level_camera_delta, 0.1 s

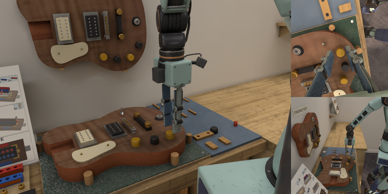R 61 309 594, 0 100 1, 44 1 -90, 35. Base. Camera 412, -2 36 93, 100 5 0

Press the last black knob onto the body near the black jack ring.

R532483519500500500497 B500500500
